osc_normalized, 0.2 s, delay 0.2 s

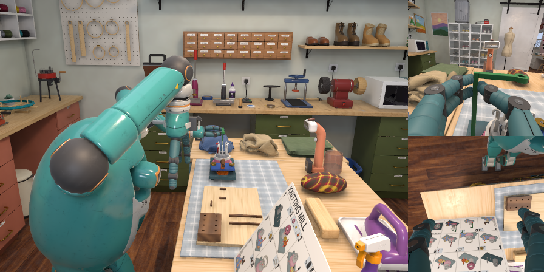R 307 -257 1218, 0 0 -100, 0 100 0, 126, tips 0 -75 146, 12 74 147, -12 74 147. L 381 596 1054, 99 15 -1, 15 -99 0, 1, tips 0 9 144, 12 -9 146, -12 -9 146. Base. Camera 435 -990 1540, -9 95 -30, 100 9 1

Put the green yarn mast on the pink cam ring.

[0.000, 0.000, 0.000, 0.000, 0.000, 0.000, -1.00, 0.000, 0.000, 0.000, 0.000, 0.000, 0.000, 0.000, 0.000, 0.000, 0.004, 0.003, -0.029, 0.000, 0.000, 0.000, 1.00, 0.000, 0.000, 0.000, 0.000, 0.000, 0.000, 0.000, 0.000, 0.000, 0.000, 0.000, 0.000]
